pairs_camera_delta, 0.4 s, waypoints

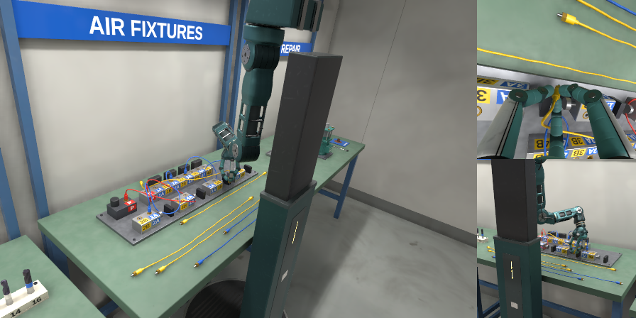R -42 92 1421, -7 99 15, -76 4 -64, 11, tips 0 -14 152, 11 7 152, -13 7 152. Base. Camera 730, 12 -90 -41

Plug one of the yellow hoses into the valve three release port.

position x=-1 y=-1 z=+1 rotation rx=+0.1 ry=+0.0 rz=+0.1 grip=-3 thumb thumb_x=+1 thumb_y=+1 thumb_z=+0 index index_x=-3 index_y=-1 index_z=-1 middle middle_x=+1 middle_y=-2 middle_z=+0 | base forward=+0 left=+0 turn_left=+0.0
